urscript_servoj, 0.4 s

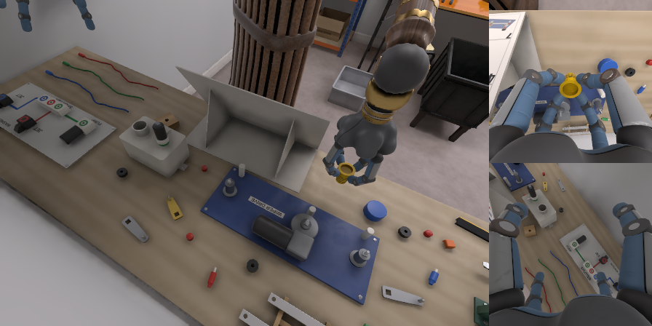R joints -2 2 -6 110 40 -94 61, 567 10 337, 12 66 -74, 75 -55 -37, 195, tips 0 -110 179, 109 0 179, 0 109 179, -109 0 179. L joints -14 -53 51 101 39 -65 -52, 9 643 124, -1 6 -100, -98 20 2, 38, tips 0 29 178, 29 1 178, 0 -29 178, -29 -1 178. Torso joints 682. Base. Camera 430 844 644, -29 -51 -81, -90 44 4
servoj([-0.0360, 0.0357, -0.1043, 1.9125, 0.6960, -1.6464, 1.0724]) # right
rq_move(0) # right
set_thumb([0.000, -0.110, 0.179]) # right
set_index([0.109, 0.000, 0.179]) # right
set_middle([0.000, 0.109, 0.179]) # right
set_ring([-0.109, 0.000, 0.179]) # right
servoj([-0.2390, -0.9337, 0.8929, 1.7650, 0.6846, -1.1414, -0.9085]) # left
rq_move(205) # left
set_thumb([0.000, 0.029, 0.178]) # left
set_index([0.029, 0.001, 0.178]) # left
set_middle([0.000, -0.029, 0.178]) # left
set_ring([-0.029, -0.001, 0.178]) # left
set_torso([0.682])
set_base([0.000, 0.000, 0.0000])

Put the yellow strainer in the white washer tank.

servoj([-0.0374, 0.0358, -0.1056, 1.9123, 0.6942, -1.6450, 1.0741]) # right
servoj([-0.0625, -0.9172, 0.9299, 2.0599, 0.5070, -1.3094, -0.8908]) # left
rq_move(224) # left
set_thumb([0.000, 0.021, 0.174]) # left
set_index([0.015, -0.001, 0.172]) # left
set_middle([0.000, -0.015, 0.172]) # left
set_ring([-0.016, 0.000, 0.172]) # left
set_base([0.000, 0.000, -0.0002])
